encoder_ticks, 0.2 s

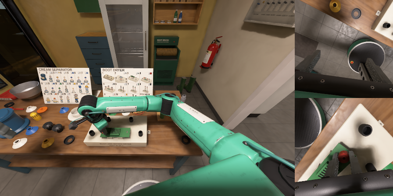R joints 71 -1 -79 92 -110 101 144, 477 146 104, 1 1 -100, 82 57 1, 25. L joints 150 83 -128 124 108 -104 41, 400 428 316, 0 0 -100, 0 -100 0, 110. Torso joints 549. Base. Head -15 42. Camera 135 -18 616, 72 -19 -67, -26 -97 0
2852,2034,1145,3091,795,3192,3689,25,3758,2989,588,3457,3274,864,2514,110,549,0,0,2048,1877,2526

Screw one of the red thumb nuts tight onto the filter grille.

2833,2032,1164,3093,773,3208,3892,15,3757,2988,587,3457,3274,864,2514,110,549,0,0,2048,1878,2526
